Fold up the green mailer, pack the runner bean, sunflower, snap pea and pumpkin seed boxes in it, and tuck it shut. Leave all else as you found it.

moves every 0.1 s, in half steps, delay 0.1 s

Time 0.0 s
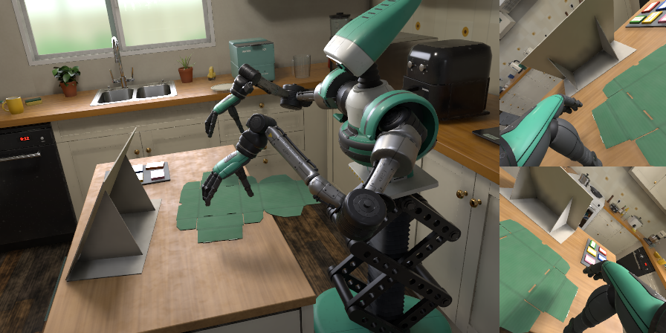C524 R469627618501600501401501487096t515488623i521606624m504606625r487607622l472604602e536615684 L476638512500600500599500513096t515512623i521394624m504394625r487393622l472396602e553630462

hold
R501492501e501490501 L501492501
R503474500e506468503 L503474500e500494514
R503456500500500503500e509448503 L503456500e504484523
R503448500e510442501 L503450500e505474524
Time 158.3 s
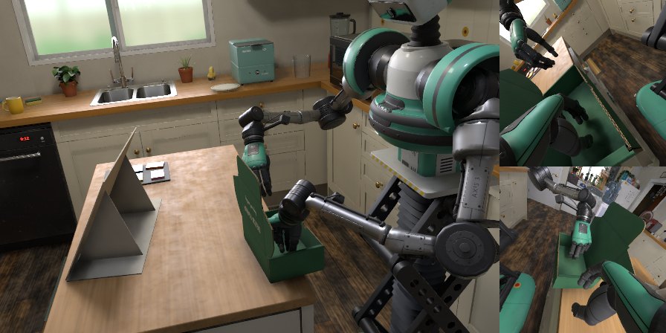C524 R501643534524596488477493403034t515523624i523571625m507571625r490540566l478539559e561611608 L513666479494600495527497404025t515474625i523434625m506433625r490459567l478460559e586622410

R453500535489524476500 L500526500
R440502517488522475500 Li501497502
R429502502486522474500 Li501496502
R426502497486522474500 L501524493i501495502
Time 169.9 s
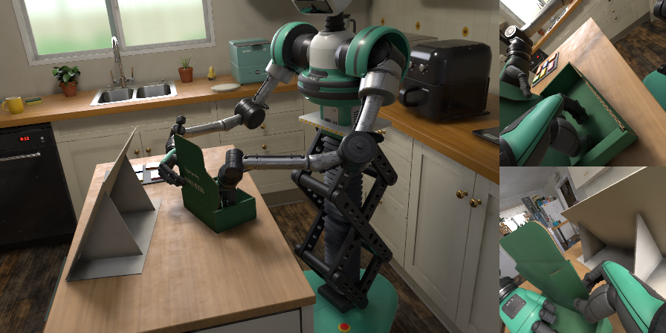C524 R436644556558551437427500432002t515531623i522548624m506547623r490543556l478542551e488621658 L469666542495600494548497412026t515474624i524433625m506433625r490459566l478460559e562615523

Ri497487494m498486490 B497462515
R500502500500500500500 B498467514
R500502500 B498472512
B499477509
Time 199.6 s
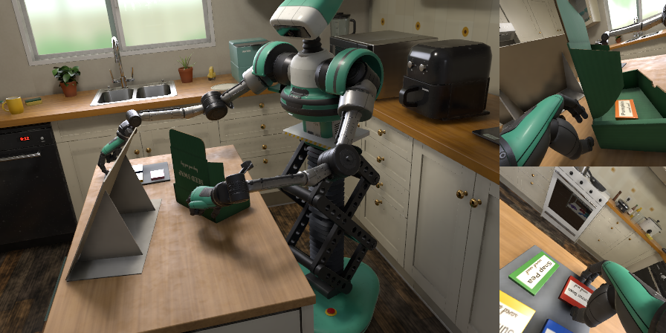C524 R354665641500600500403500477045t515517625i524577625m506577625r491540558l479541553e455617681 L456658530488588545588530465034t515478624i523429625m507429625r490460566l479461560e554628535

hold
R503476500r499501499l500501498
R511452497
R538436489499498501500
R569438479r500501499
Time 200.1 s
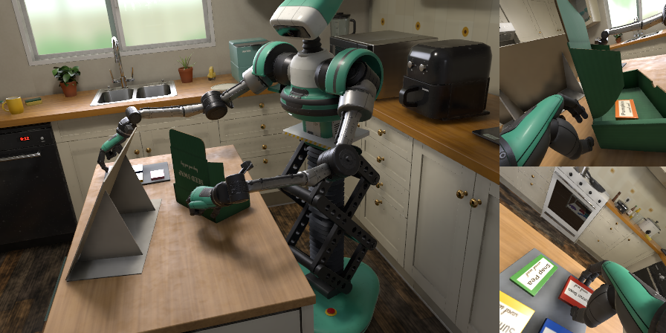C524 R355660640500600500403500477045t515517625i524577625m506577625r490541557l478542551e455617683 L456658530488588545588530465034t515478624i523429625m507429625r490460566l479461560e554628535

R591454473500496500500e523520554
R601472469500492497500
R604484466500492497500
R605488464500492497500
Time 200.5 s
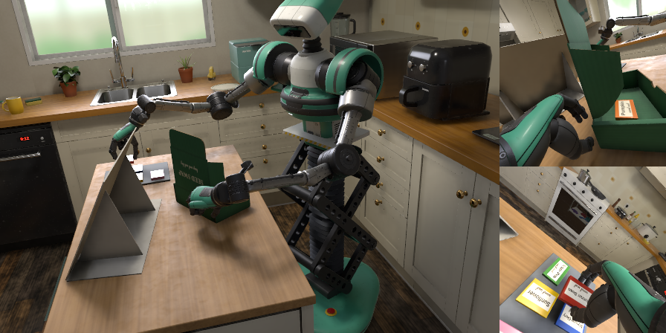C524 R375650634499600500404499473045t515517625i524577625m506577625r490542556l478542551e461623696 L456658530488588545588530465034t515478624i523429625m507429625r490460566l479461560e554628535

R605490464500490497500
R606490466499490499500
R606488466499490499500
R605488464500490497500
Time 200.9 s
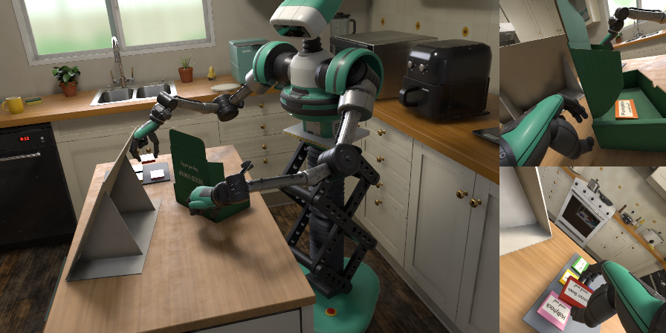C524 R398647626499600500406499466045t515517625i524577625m506577625r490542556l478542551e467627702 L456658530488588545588530465034t515478624i523429625m507429625r490460566l479461560e554628535

R604490466501492499500
R605490464501492499500
R605490461500490497500
R603490460500490497500e504512484
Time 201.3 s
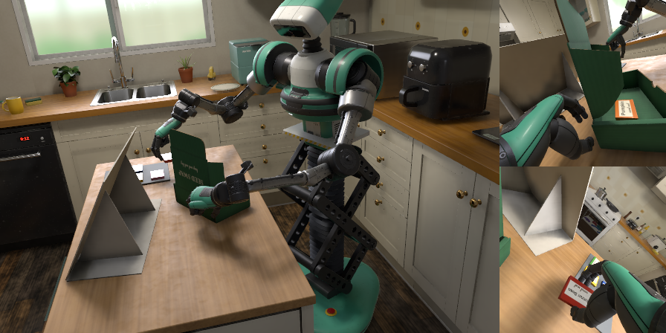C524 R420645618499600500408499460045t515517625i524577625m506577625r490542556l478542551e470630701 L456658530488588545588530464034t515478624i523429625m507429625r490460566l479461560e554628535

R599492453499490499500
R596494445499488499500
R589494435501486499500
R584496428501486499500
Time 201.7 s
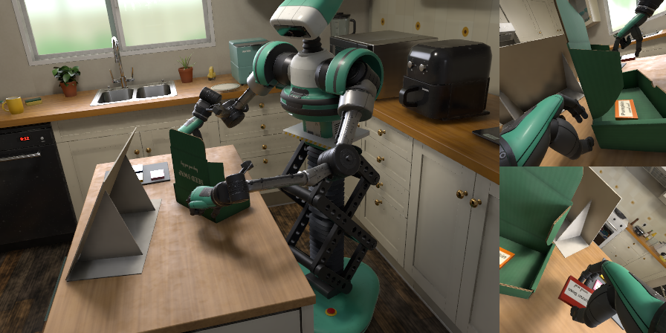C524 R441643607499600500412499453045t515517625i524577625m506577625r490542556l478542551e470634693 L456658530488588545588530464034t515478624i523429625m507429625r490460566l479461560e554628535

R578498423500486500500
R572500417499486499500
R562504410499484499500
R548508405500484500500
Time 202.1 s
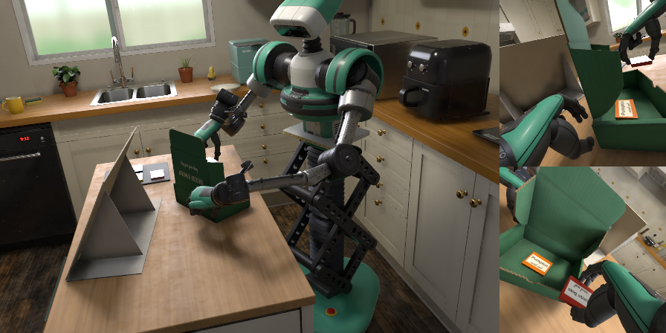C524 R457643589500600500417500444045t515517625i524577625m506577625r490542556l478542551e471637675 L456658530488588545588530464034t515478624i523429625m507429625r490460566l479461560e554628535

R521512402500484500500
R497520401500484500500
R486542418499486499500
R486562445497490500500e505500486
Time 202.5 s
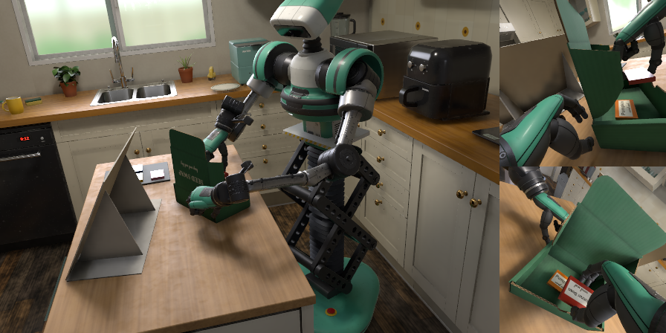C524 R460647568500600501424500435045t515517625i524577625m506577625r490542556l478542551e472635660 L456658530488588545588530465034t515478624i523429625m507429625r490460566l479461560e554628535

R491570475
R494564495
R497546503
R499528501
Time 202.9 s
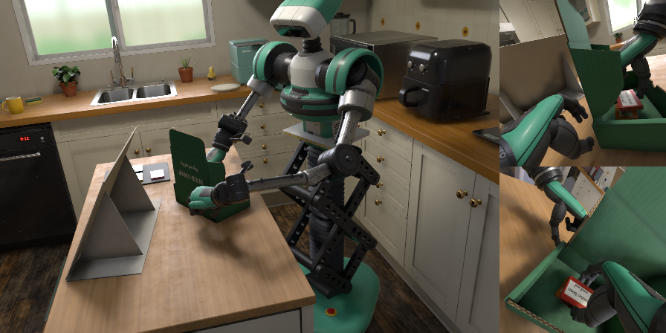C524 R458661563500600500427500432045t515517625i524577625m506577625r490542556l478542551e474638662 L456658530488588545588530465034t515478624i523429625m507429625r490460566l479461560e554628535

R500514500
R499506501
R499502501
hold
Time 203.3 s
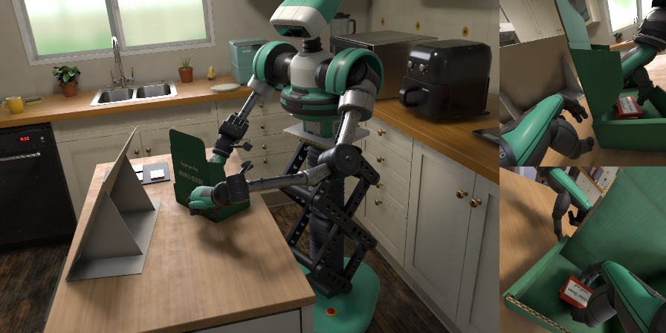C524 R459664563500600500426500432045t515517624i524577625m506577625r490542556l478542551e474638663 L456658530488588545588530465034t515478624i523429625m507429625r490460566l479461560e554628535

R500502500
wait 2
Rt501509499i499495500m500496500r500501500
Rt500503500i500498500m500499500
Rt500499500i500501500m500501500r500499500
Rt500499500i500501500r500499500
Rt500498500i500502500m500502500
Rt500498500i500502500m500503500
Rt500494500i500506500m500507500r500500501l500499501
Rt500489500i500513500m500513500r500498503
Rt500488500m500515500r500499506l500498505
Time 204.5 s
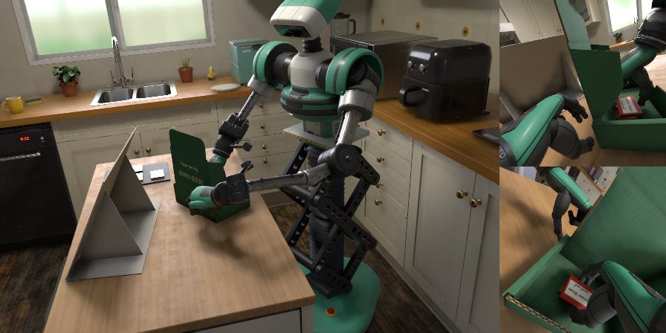C524 R459664563500600500426500432056t515512625i524582626m507583625r490542557l478541551e474638663 L456658530488588545588530465034t515478624i523429625m507429625r490460566l479461560e554628535

Rt500492500m500508500l500499504
Rm500502500r500500503l501498504
Rr500500502l501499504
R500494500r500500502l501500504
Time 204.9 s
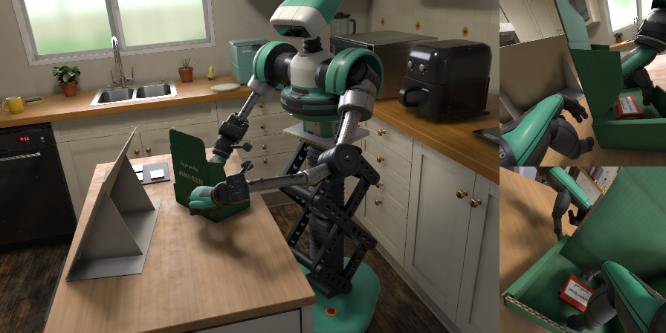C524 R458664563500600500426500432076t515502625i524592626m507593625r490540562l479539557e474638663 L456658530488588545588530465034t515478624i523429625m507429625r490460566l479461560e554628535

R501468501
R502440504r500500502
R505420518500502500500r500500502
R510418539501506499500
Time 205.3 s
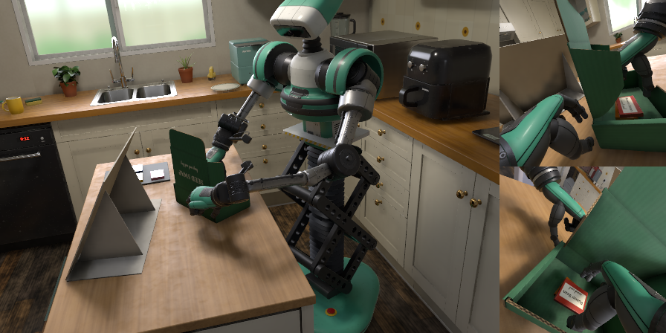C524 R459653565500600499426499433076t515502625i524592626m507593625r490540565l479539559e472636661 L456658530488588545588530465034t515478624i523429625m507429625r490460566l479461560e554628535

R514440570501512499500e487496529
R511466596500518500500e490506557
R490482604500520500500e494508574
R465490602501520499500
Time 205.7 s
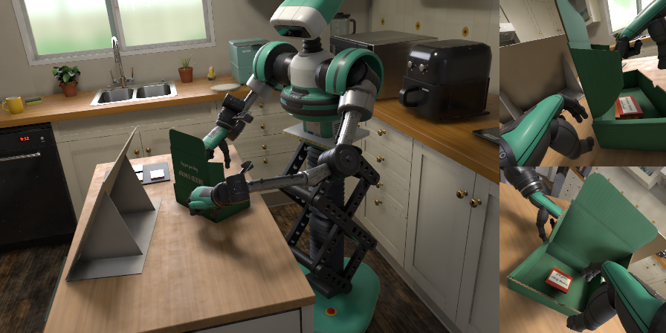C524 R460644583499600499419499442076t515502625i524592626m507593625r490540566l479539560e470637672 L456658530488588545588531465034t515478624i523429625m507429625r490460566l479461560e554629535

R443496592501518499500
R431500586503516500500
R422500577503516500500
R416500569501518499500
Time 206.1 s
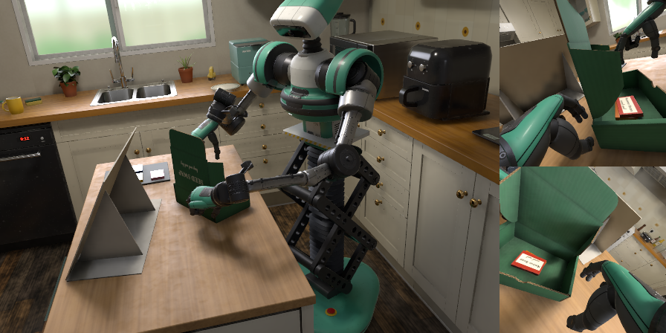C524 R446643601500600499412500452076t515502625i524592626m507593625r490540566l479539560e470635688 L456658530488588545588531465034t515478624i523429625m507429625r490460566l479461560e554628535

R407504555500518500500
R399506540501516501500e488478533
R395508524501514501500
R393508509500512500500
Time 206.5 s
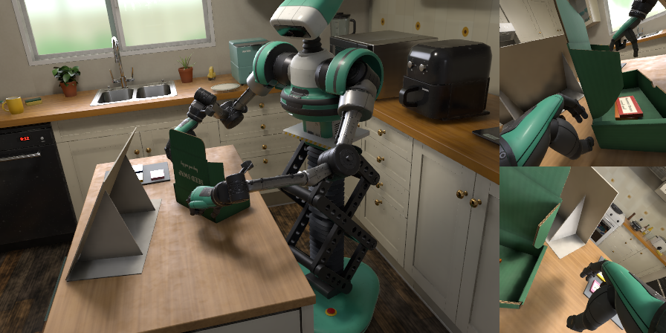C524 R425644611500600500407500463076t515502625i524592626m507593625r490540566l479539560e468631695 L456658530488588545588531465034t515478624i523429625m507429625r490460566l479461560e554628535

R392510501500512500500
R392510498499512501500
R392510498500514503500
R392510498500514503500
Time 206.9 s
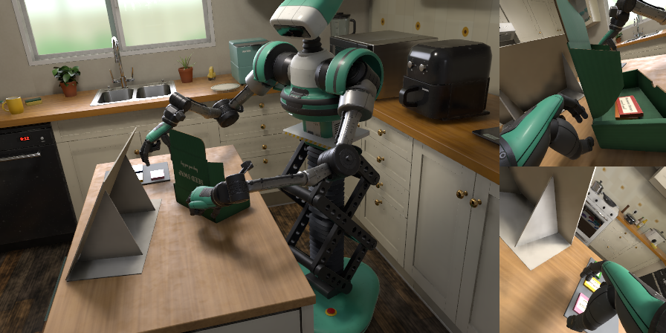C524 R402647611501600500404501472076t515502625i524592626m507593625r490540566l479539560e463628689 L456658530488588545588530465034t515478624i523429625m507429625r490460566l479461560e554628535

R391510496500512503500
R391510496499512501500
R394512502499510501500
R398516509500508503500
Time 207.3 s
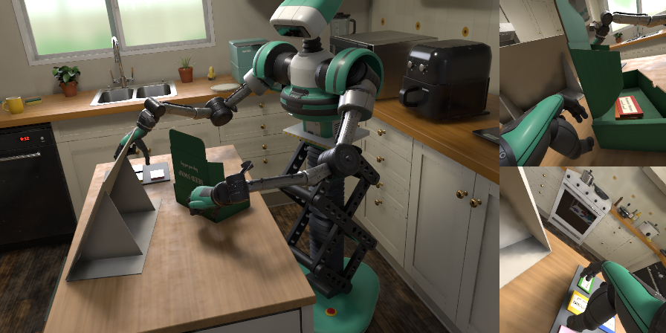C524 R378649612501600500402501481076t515502625i524592626m507593625r490540566l479539560e457622678 L456658530488588545588530465034t515478624i523429625m507429625r490460566l479461560e554628535

R411518518
R430518525500502503500
R453514521
R472508512
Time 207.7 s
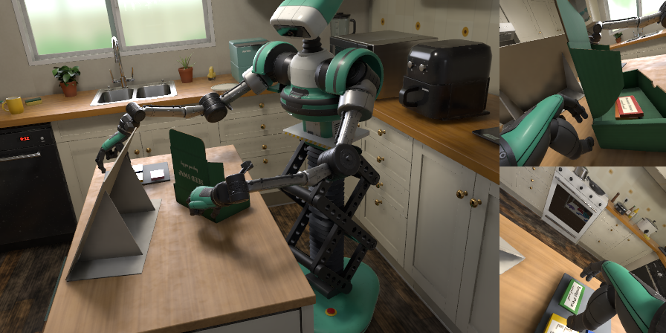C524 R362653617501600500401501483076t515502625i524592626m507593625r490540566l479539560e454616672 L456658530488588545588530465034t515478624i523429625m507429625r490460566l479461560e554628535

R487504505
hold
R499500499
hold
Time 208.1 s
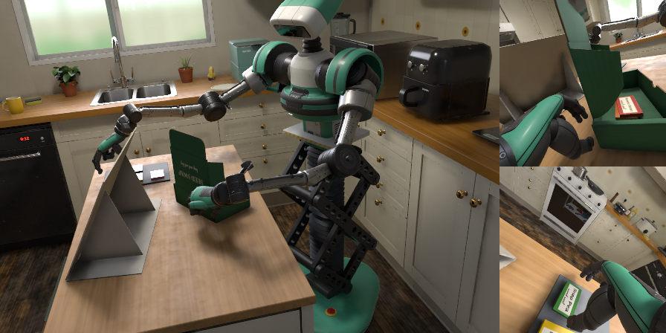C524 R361654618500600500401500483076t515502625i524592626m507593625r490540566l479539560e453615671 L456658530488588545588530465034t515478624i523429625m507429625r490460566l479461560e554628535

hold
hold
R500514500
R497528500
R497536500
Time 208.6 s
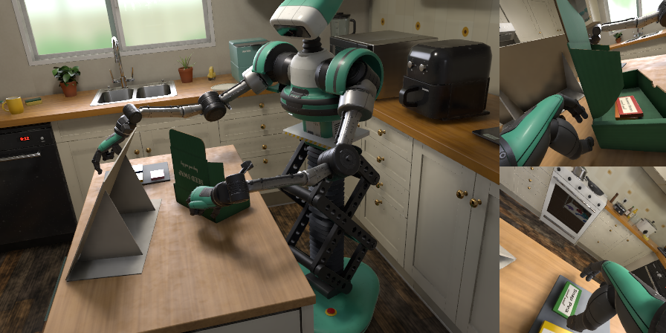C524 R360656618500600500401500483076t515502625i524592626m507593625r490540566l479539560e454616670 L456658530488588545588530465034t515478624i523429625m507429625r490460566l479461560e554628535

R497534500
R500532500
R501530499
R501524499
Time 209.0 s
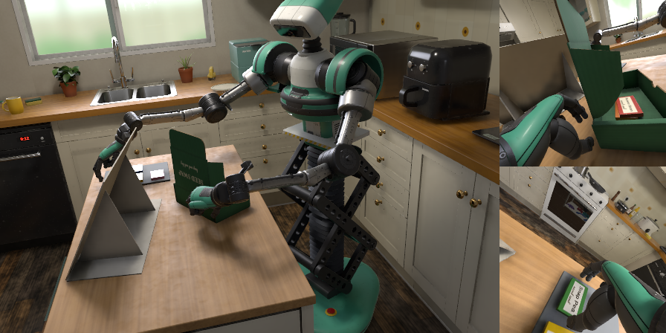C524 R360663618500600500401500483076t515502625i524592626m507593625r490540566l479539560e455617669 L456658530488588545588530465034t515478624i523429625m507429625r490460566l479461560e554628535

R500516500
R500508500
Rm500499500
Rt501505500i499498500m500497500r500500499l500500499
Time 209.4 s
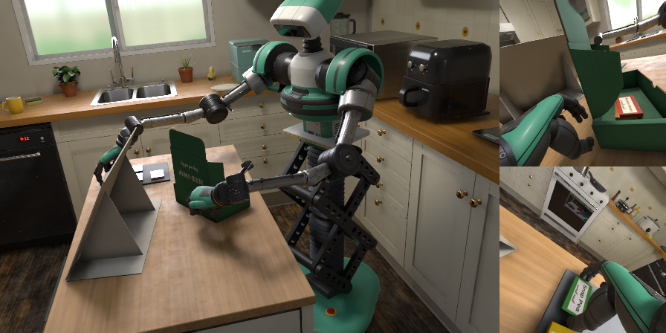C524 R360665617500600500401500483076t514501625i524592626m506592625r490540566l479539560e455617669 L456658530488588545588531465034t515478624i523429625m507429625r490460566l479461560e554628535

Rt501510500i499496500m500495500r500500497l500500497
Rt501511500i499495500m500494500
R500502503t501512500i500495500m500493500r500500497
R500500503t501512500i500494500m500493500r500500497l501501498
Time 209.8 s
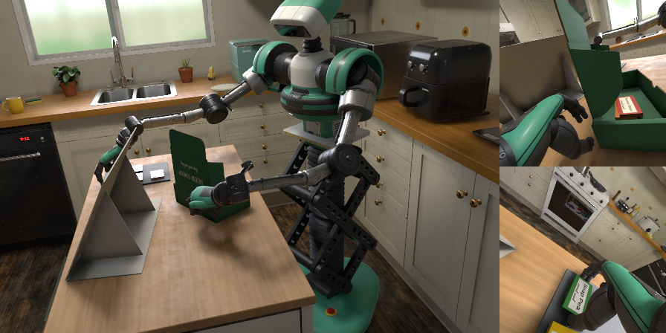C524 R360665617500600500401500483068t515505624i523588626m506588625r490540563l479540557e455617669 L456658530488588545588531465034t515478624i523429625m507429625r490460566l479461560e554628535

R499498501t500512500i500493500m500493500l501501498
Rr500500497l501501498
Rm500493499r500500497l500500498
Rl500500498
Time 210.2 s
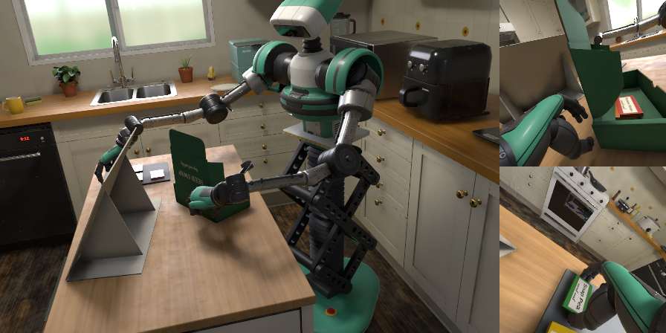C524 R360665618500600500401500483065t515507625i524587626m507587625r491540560l479541555e455617669 L456658530488588545588530465034t515478624i523429625m507429625r490460566l479461560e554628535

Rr499501497l500500498
hold
Rt501512500l500501498
hold
hold
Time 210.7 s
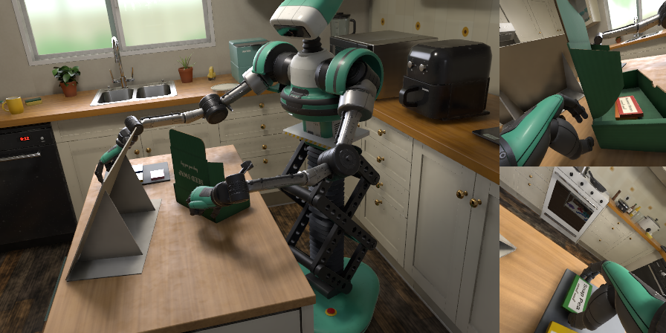C524 R360665618500600500401500483065t515507625i524587626m507586625r490541557l478541551e455617669 L456658530488588545588530465034t515478624i523429625m507429625r490460566l479461560e554628535

R503476500r500502499
R510452501
R537438499
R569438496500498500500e509520552
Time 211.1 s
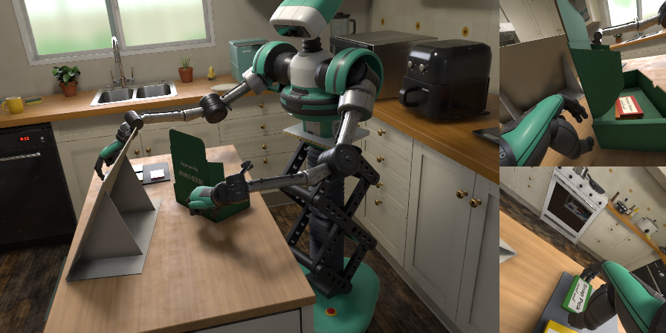C524 R363657617500600500401500483065t515507625i524587626m507586625r490543556l478542551e455618673 L456658530488588545588530465034t515478624i523429625m507429625r490460566l479461560e554628535

R592452496500494500500e516526562
R603472495501492499500e522530559
R607484494501490499500
R609486492500488497500
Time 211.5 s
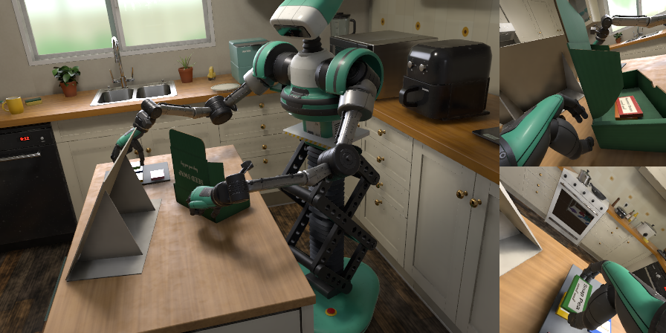C524 R384650616499600500403499478065t515507625i524587626m507586625r490543556l478542551e460625685 L456658530488588545588530464034t515478624i523429625m507429625r490460566l479461560e554628535

R609486492500488497500
R609488492500488497500
R609488492501488499500
R609488492501490499500
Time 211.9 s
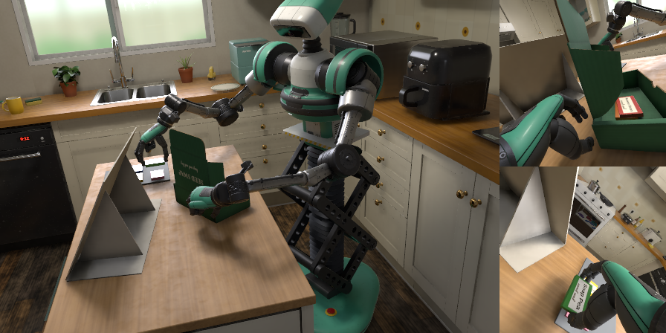C524 R407647614499600500405499469065t515507625i524587626m507586625r490543556l478542551e465629693 L456658530488588545588530465034t515478624i523429625m507429625r490460566l479461560e554628535

R609488492500488497500
R609488490500488497500
R607490480501488499500
R602492467501486499500
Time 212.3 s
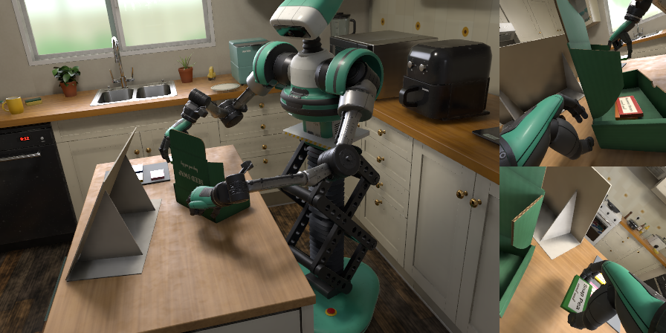C524 R430644611499600500408499461065t515507625i524587626m507586625r490543556l478542551e469632696 L456658530488588545588530465034t515478624i523429625m507429625r490460566l479461560e554628535

R598494452500484497500e502514463
R590496439500484497500e500514448
R583498430501484499500
R574498421500484500500
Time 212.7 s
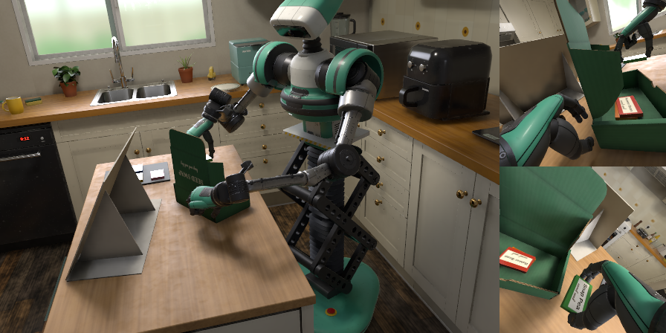C524 R448643600500600500412500452065t515507625i524587626m507586625r490543556l478542551e469635689 L456658530488588545588530464034t515478624i523429625m507429625r490460566l479461560e554628535

R567502414500482500500
R557506411500482500500
R532510404499482499500
R508518401499482499500
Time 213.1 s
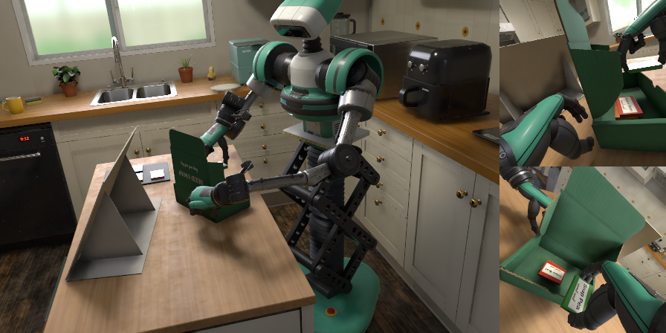C524 R461645579500600500420500440065t515507625i524587626m507586625r490543556l478542551e471637668 L456658530488588545588530464034t515478624i523429625m507429625r490460566l479461560e554628535

R490534411500484500500
R484548430499486501500
R487556461497492500500
R495558487
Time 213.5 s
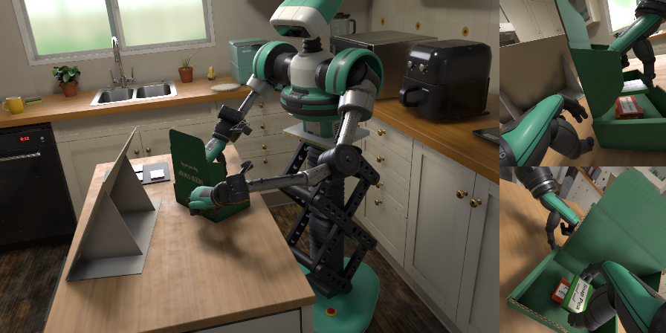C524 R459654563500600501426500432065t515507625i524587626m507586625r490543556l478542551e472636659 L456658529488588545588530465034t515478624i523429625m507429625r490460566l479461560e554628535

R499546501e505508518
R499528501
R499514501
R499508501
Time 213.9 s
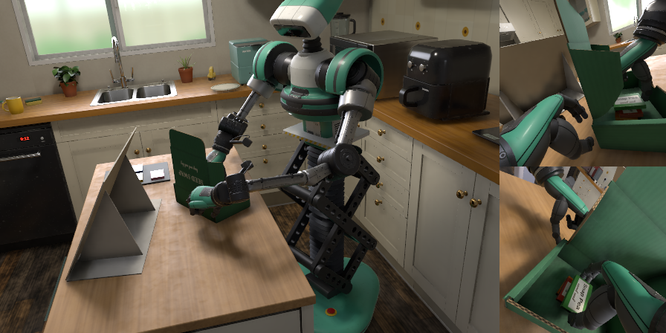C524 R459661563500600500426500432065t515507625i524587626m507586625r490543556l478542551e473637662 L456658530488588545588530465034t515478624i523429625m507429625r490460566l479461560e554628535

hold
R500502500
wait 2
Rt500506500i500497500m500497500
Rt500501500i500500501m500500501
Rt500499500i500501500m500501500
Rt500498500i500502500m500502500
Rt500498500i500502499m500502499
Rt500497500i500503500m500503500
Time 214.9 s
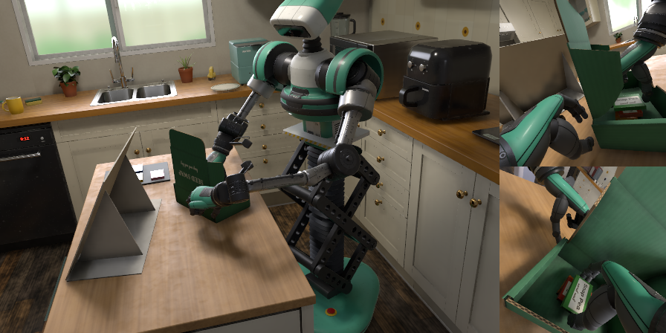C524 R459662563500600500426500432069t515504625i524589626m507588625r490543556l478542551e473637662 L456658530488588545588530465034t515478624i523429625m507429625r490460566l479461560e554628535

hold
Ri500502500m500503500r500498502l500499501
R500482500r500499504l500499503
R500456500i500501500r500497505l501497504
R505436513500502500500r500499506l501499505
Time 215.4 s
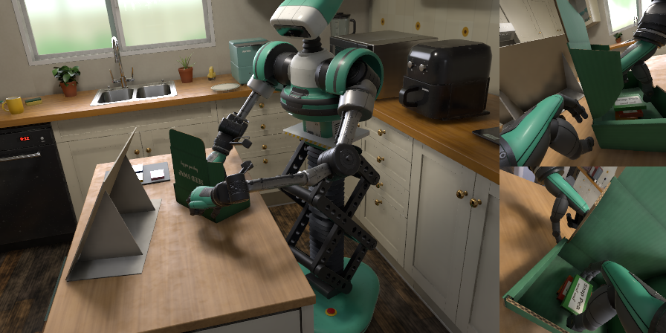C524 R458659563500600500426500433075t515502625i524591625m507592625r490541558l478540553e473636661 L456658530488588545588530465034t515478624i523429625m507429625r490460566l479461560e554628535

R510430536500504500500
R513440562500508500500r500500504l500500503
R514460584500514500500
R500478596501516499500r500500502l500500502
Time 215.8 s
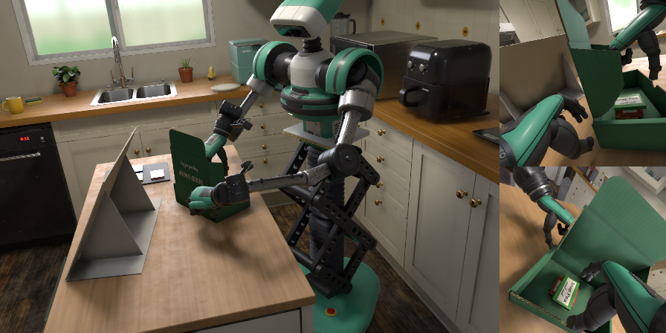C524 R461646573500600499423499436076t515502625i524592626m507592625r490540564l479539558e471636666 L456658529488588545588531465034t515478624i523429625m507429625r490460566l479461560e554628535

R475488597501516499500r500500502e490502575
R453494591501516499500e488494580
R439498585503514500500
R430500577503514500500
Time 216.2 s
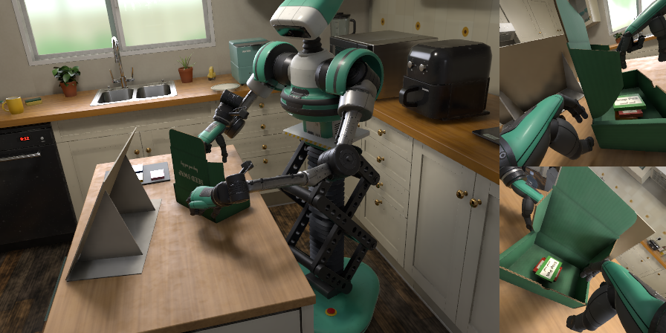C524 R455643593500600499416499446076t515502625i524592626m507592625r490540566l478539559e470636683 L456658530488588545588530465034t515478624i523429625m507429625r490460566l479461560e554628535

R426502570500514500500
R420502562500514500500
R412504552501514501500
R405508540501516501500
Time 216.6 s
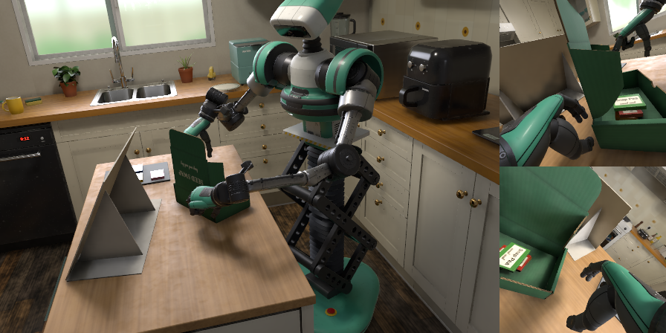C524 R438644607500600500411500454076t515502625i524592626m507592625r490540566l478539559e469632696 L456658530488588545588531465034t515478624i523429625m507429625r490460566l479461560e554628535

R400510527500516500500
R400512519500514500500
R398512512500512500500
R398512509501514501500
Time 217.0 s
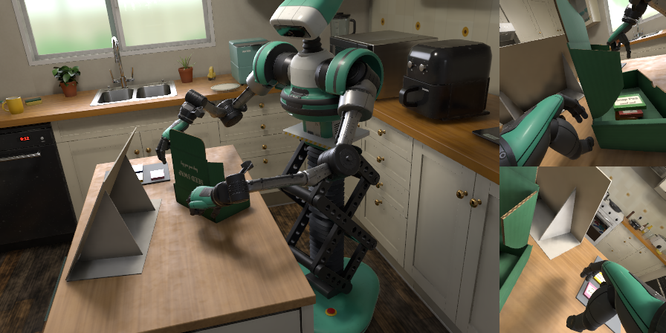C524 R417646613501600500407501464076t515502625i524592626m507592625r490540566l478539559e467630695 L456658530488588545588530465034t515478624i523429625m507429625r490460566l479461560e554628535

R398512506500514503500
R400514507500512503500
R401516514499512501500
R412518521499508501500e481482485
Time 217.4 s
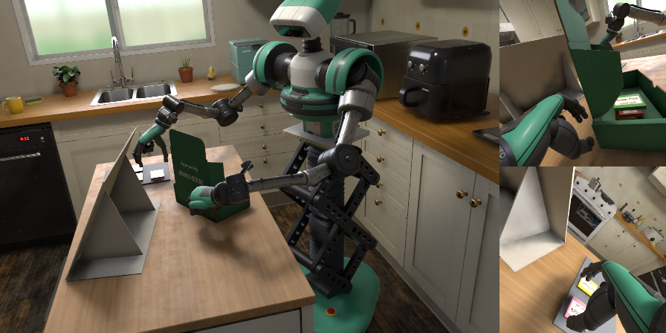C524 R395649616501600500404501473076t515502625i524592626m507592625r490540566l478539559e462627689 L456658530488588545588530465034t515478624i523429625m507429625r490460566l479461560e554628535

R427522531500504503500
R449518531
R470512521
R485506510
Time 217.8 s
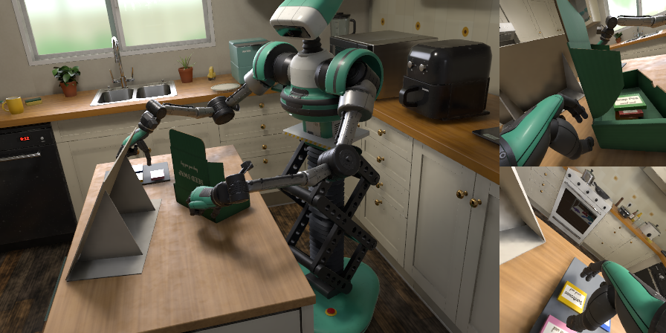C524 R381653622500600500403500476076t515502625i524592626m507592625r490540566l478539559e460624689 L456658530488588545588530465034t515478624i523429625m507429625r490460566l479461560e554628535

R493502504
R496500502
hold
hold
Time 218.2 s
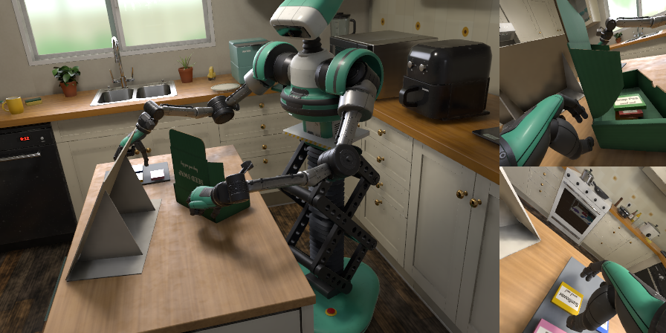C524 R379654623500600500403500476076t515502625i524592626m507592625r490540566l478539559e460624689 L456658530488588545588530465034t515478624i523429625m507429625r490460566l479461560e554628535

hold
R503506500t500504500i500496500m499495500
R501514499
R501516499t500504500i500496500m500495500
R500514500t500504500i500496500m500495500
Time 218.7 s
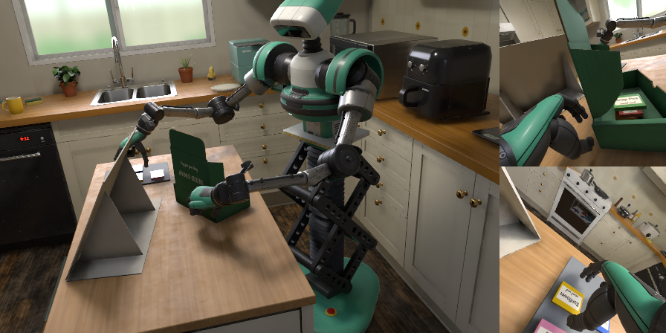C524 R379656623499600500403500476069t515505625i524589626m506588625r490540566l478539559e461625689 L456658530488588545588530465034t515478624i523429625m507429625r490460566l479461560e554628535

R500516500t500504500i500496500
R500516500t499500500i500501500m500499500
R500516500t500505500i500498500m500498500r500500499
R500516500t500501500m500499500r500500499
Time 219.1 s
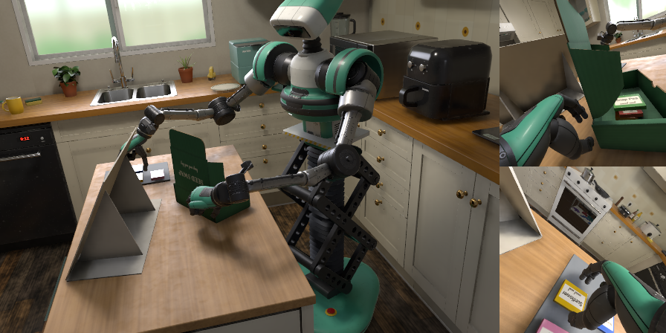C524 R379659623500600500403500476063t515507625i524586626m506585625r490540566l478539559e461626689 L456658530488588545588530465034t515478624i523429625m507429625r490460566l479461560e554628535

R501522499t500503500i500499500
R501528499t500507500i500496500m500496500r500500498l501500499
R500524500t500500499i500499500m500501500r500500501l500500501
R500516500t500499500m500501500r500500501
